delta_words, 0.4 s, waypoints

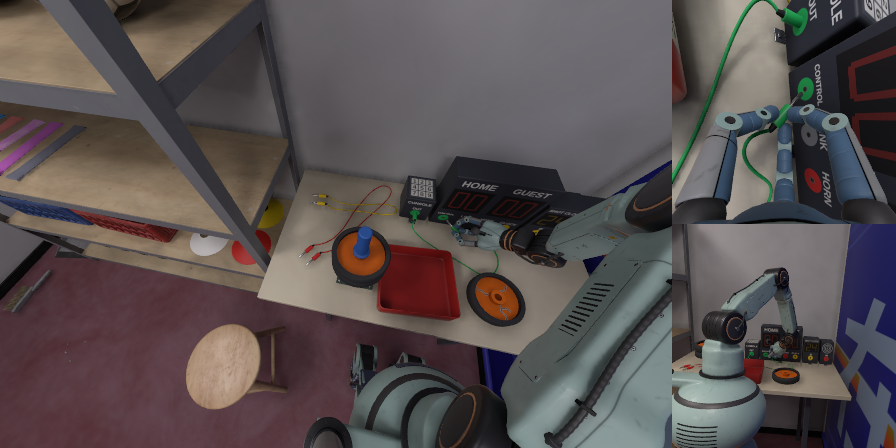R 425 677 384, -42 69 60, 65 -23 72, 13, tips 0 -15 146, 11 6 145, -13 9 146. Base. Camera 1506, 0 86 52, 100 0 0

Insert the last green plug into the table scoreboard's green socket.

R left 18 up 9 near 2 tipnear 2 cw 16 tipleft 5 close 4t500503499i500500500m502497499 B500500500
